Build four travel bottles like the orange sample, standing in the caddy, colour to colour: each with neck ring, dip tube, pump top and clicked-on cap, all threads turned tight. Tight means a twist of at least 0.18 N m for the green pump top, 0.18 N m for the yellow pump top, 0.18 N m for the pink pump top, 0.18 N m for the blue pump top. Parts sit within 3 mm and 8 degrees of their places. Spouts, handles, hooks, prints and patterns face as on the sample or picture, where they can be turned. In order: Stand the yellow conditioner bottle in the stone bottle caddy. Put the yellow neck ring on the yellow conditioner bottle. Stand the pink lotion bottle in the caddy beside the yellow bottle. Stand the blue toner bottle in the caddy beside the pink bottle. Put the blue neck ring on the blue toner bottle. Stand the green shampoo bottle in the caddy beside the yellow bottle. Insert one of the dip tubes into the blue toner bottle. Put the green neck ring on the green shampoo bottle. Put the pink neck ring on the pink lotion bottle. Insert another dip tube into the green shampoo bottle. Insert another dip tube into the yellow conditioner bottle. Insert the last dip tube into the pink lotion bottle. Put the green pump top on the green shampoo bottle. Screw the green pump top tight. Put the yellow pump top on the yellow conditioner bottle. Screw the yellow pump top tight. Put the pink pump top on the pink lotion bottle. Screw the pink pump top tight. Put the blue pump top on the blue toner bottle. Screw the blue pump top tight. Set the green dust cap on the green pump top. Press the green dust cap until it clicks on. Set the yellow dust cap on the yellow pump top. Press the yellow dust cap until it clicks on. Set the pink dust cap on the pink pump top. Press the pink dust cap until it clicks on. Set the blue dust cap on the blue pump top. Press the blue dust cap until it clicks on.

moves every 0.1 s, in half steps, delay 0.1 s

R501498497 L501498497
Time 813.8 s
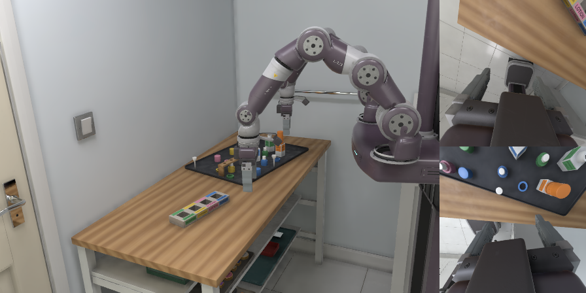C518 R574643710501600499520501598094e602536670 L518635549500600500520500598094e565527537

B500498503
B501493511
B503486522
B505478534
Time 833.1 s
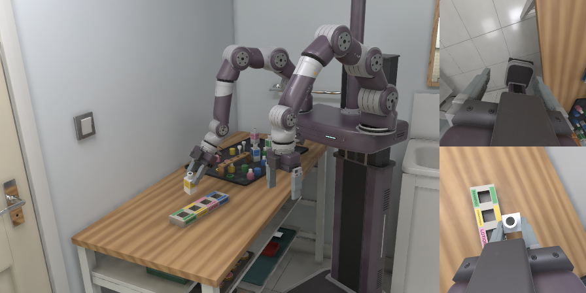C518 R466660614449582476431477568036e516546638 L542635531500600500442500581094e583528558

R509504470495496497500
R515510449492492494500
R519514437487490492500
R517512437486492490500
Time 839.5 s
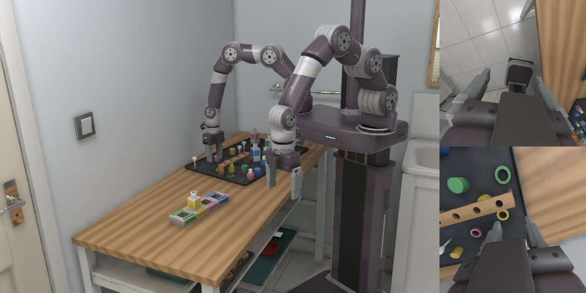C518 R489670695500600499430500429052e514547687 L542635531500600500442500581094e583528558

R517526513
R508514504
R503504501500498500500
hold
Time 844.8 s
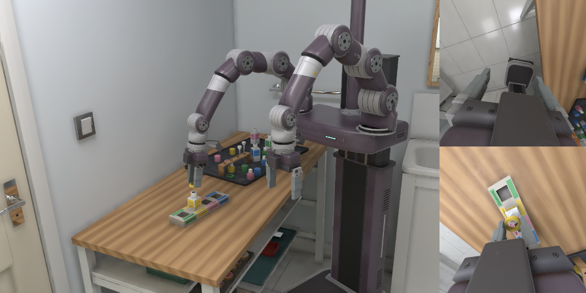C518 R471656597487599493445499584033e519549628 L542635531500600500442500581094e583528558

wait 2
R503508501
R503520501499500503500
R503524501
R501522502
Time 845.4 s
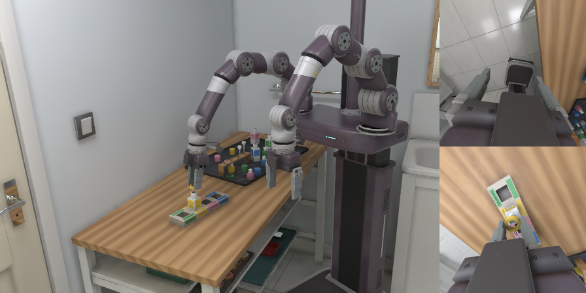C518 R471659597487599492445499584033e518551627 L542635531500600500442500581094e583528558

R501514502
R501508502
R499502498
R497502497
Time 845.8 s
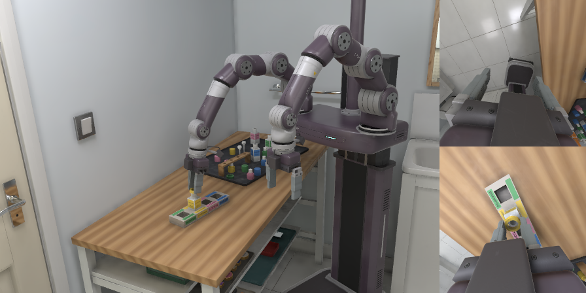C518 R470662597486599492445499584033e517553627 L542635531500600500442500581094e583527558

hold
R500504500
R501506502
R503510501
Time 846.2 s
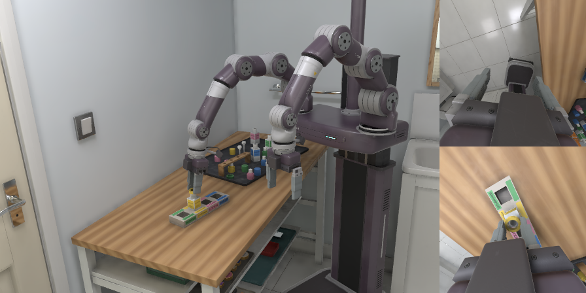C518 R470662596486599492446499584033e517553627 L542635531500600500442500581094e583528558

hold
hold
hold
R503506501499500503500
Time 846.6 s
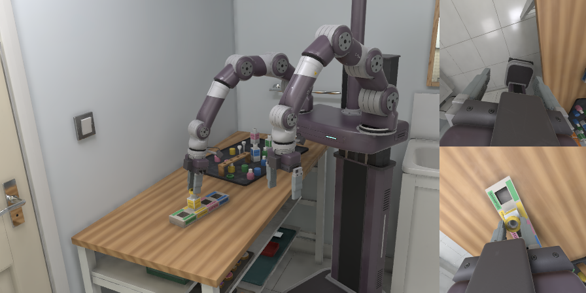C518 R470662596486599492445499584033e517553627 L543635531500600500442500581094e583528558

R503502503496500506500
R505496503492500509500
R506490504491500511500
R506486504491500511500
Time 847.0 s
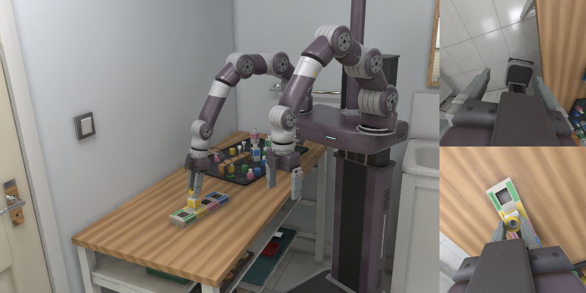C518 R470662596480597488446499584033e519551628 L542635531500600500442500581094e583528558

R506486504493500511500
R505490503
R502492499499498503500
hold
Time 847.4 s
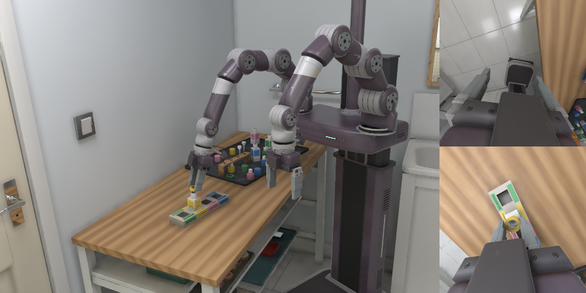C518 R471660597475596485445499584033e520548629 L543635531500600500442500581094e583527558

hold
hold
hold
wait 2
R503506501498500501500
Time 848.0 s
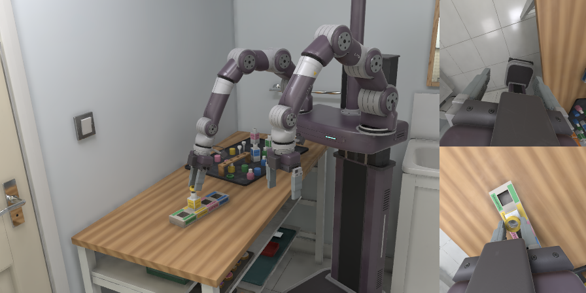C518 R471660597475596484445499583033e520548629 L542635531500600500442500581094e583527558

R501512504
R501510504
R501506502
R497502499
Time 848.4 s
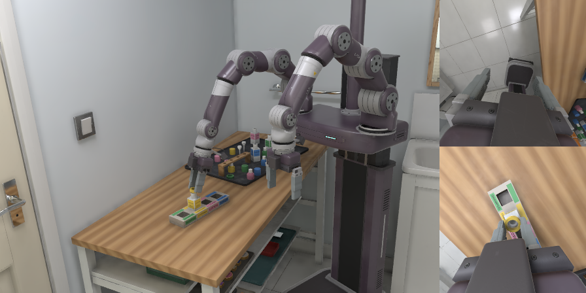C518 R471662597475595484445500583033e519550629 L542635531500600500442500581094e583528558

R495500497
R497498497
R500500500
R503504501
